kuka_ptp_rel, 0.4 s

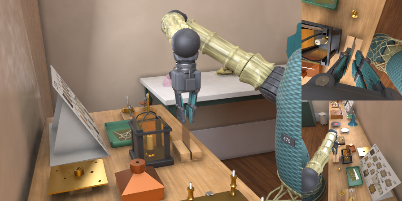R joints 130 44 73 128 -61 -83 -8, 516 -95 140, 1 1 -100, -100 7 0, 14. Torso joints 416. Camera 846 747 462, -24 -93 -28, -97 26 -4

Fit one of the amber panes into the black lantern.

PTP_REL {A1 0.29, A2 0.03, A3 0.13, A4 -0.18, A5 0.36, A6 -0.25, A7 -0.16}
GRIP(0.0)
